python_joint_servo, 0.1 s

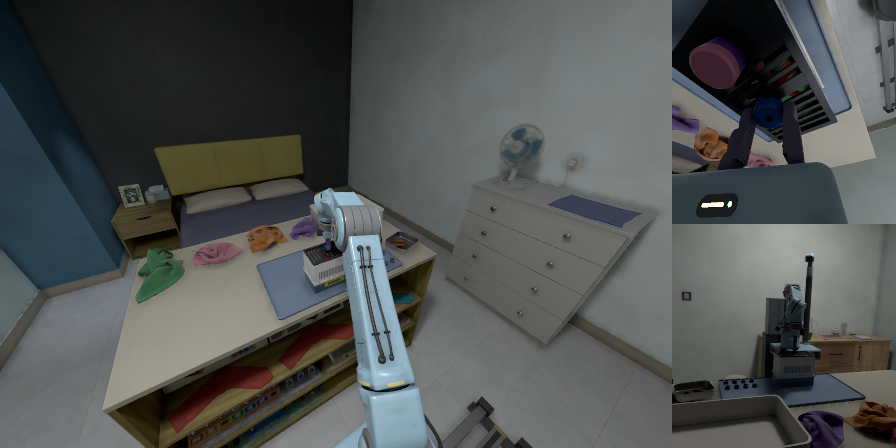R joints 22 49 6 62 -28 82 -107, 670 -216 194, 0 0 -100, -92 40 0, 31. Torso joints 517. Base. Camera 17 138 729, 74 -44 -50, -51 -86 0
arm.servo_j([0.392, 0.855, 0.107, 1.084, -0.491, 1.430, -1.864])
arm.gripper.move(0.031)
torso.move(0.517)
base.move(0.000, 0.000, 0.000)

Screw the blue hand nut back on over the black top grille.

arm.servo_j([0.331, 0.861, 0.002, 1.071, -0.407, 1.431, -1.431])
arm.gripper.move(0.001)
